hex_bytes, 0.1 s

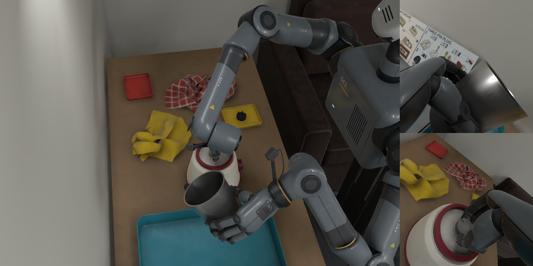R 56 1082 822, 0 100 0, -1 0 100, 25, tips 17 26 123, 26 69 125, 6 67 124, -14 42 56. L 54 931 529, -71 62 33, 41 -1 91, 90, tips 16 24 117, 27 -83 125, 6 -82 126, -16 -83 122. Camera 1241, 1 77 64, 100 -1 0

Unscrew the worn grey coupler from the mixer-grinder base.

80380D8007EC80656EE44800800800800800800800800800800800800800800800800800800363800800800800800800800800800800800800
